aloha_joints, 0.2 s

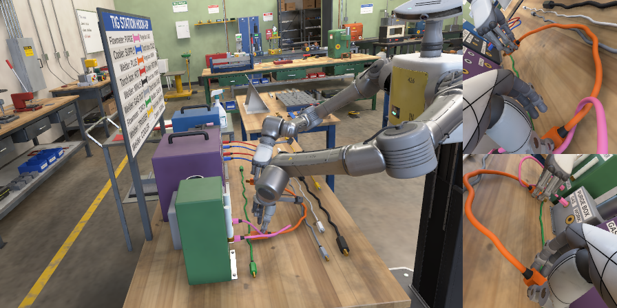R joints 43 38 -50 108 46 -63 -3, 652 -80 62, 21 -9 -97, 42 91 1, 20, tips 16 32 133, 25 68 135, 7 69 135, -11 47 60. L joints 67 56 -80 90 112 -41 -66, 682 200 37, 21 -1 -98, 7 100 0, 39, tips 14 -23 134, 26 -79 136, 7 -78 135, -11 -44 72. Torso joints 801. Base. Camera 775 1116 650, -1 -93 -36, -99 5 -9
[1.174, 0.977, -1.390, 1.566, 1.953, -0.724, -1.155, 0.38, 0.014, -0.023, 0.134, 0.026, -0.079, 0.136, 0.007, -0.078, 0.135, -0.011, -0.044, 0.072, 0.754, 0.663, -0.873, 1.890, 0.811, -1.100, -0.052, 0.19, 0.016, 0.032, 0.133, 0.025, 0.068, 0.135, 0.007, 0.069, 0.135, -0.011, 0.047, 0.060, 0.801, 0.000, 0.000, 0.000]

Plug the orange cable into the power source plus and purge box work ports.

[1.170, 0.979, -1.391, 1.565, 1.954, -0.722, -1.154, 0.45, 0.013, -0.015, 0.135, 0.026, -0.079, 0.136, 0.007, -0.078, 0.135, -0.011, -0.043, 0.071, 0.683, 0.689, -0.849, 1.969, 0.705, -1.155, 0.090, 0.05, 0.015, 0.059, 0.123, 0.024, 0.055, 0.131, 0.006, 0.058, 0.131, -0.011, 0.047, 0.060, 0.801, 0.000, 0.000, 0.000]
